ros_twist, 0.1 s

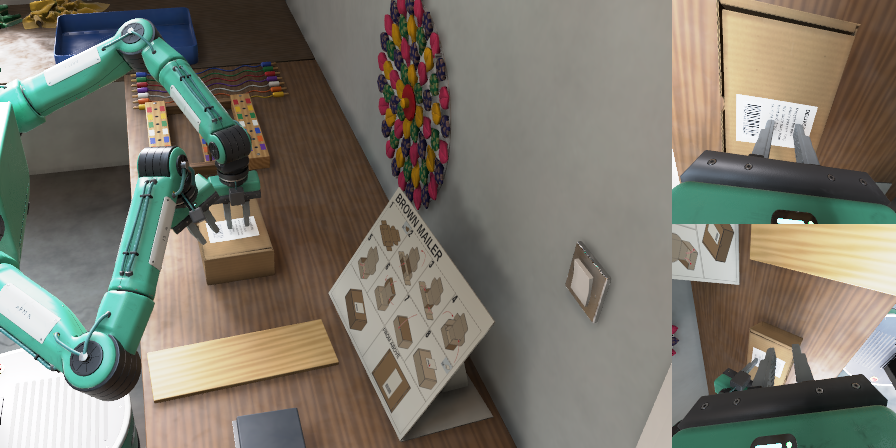R 531 -230 1011, 33 19 -92, -82 -43 -38, 24. L 611 -48 894, 3 0 -100, 100 2 3, 29. Base. Camera 478 -1476 1963, 20 77 -60, 97 -23 3

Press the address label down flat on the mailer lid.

right_twist: {linear: {x: 0.000, y: 0.000, z: 0.000}, angular: {x: 0.00, y: 0.00, z: 0.00}}
right_gripper: {position: 0.024}
left_twist: {linear: {x: -0.088, y: -0.011, z: 0.005}, angular: {x: 0.04, y: 0.02, z: 0.09}}
left_gripper: {position: 0.029}
cmd_vel: {linear: {x: 0.000, y: 0.000}, angular: {z: 0.00}}
